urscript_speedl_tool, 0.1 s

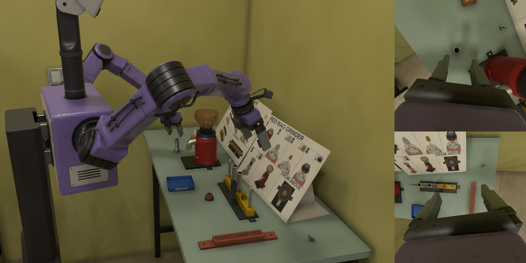R 198 481 1171, 39 90 20, 45 0 -89, 94. L -96 698 1780, 20 91 37, 89 -1 -45, 50. Base. Camera 814, 1 36 93, 100 -1 0

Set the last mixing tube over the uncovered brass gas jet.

speedl(in_tool([0.000, 0.000, 0.000, 0.00, 0.00, 0.00]), a=5) # right
rq_move(0) # right
speedl(in_tool([0.003, -0.006, 0.020, 0.04, 0.00, -0.01]), a=5) # left
rq_move(118) # left
set_base([0.000, 0.000, 0.00])
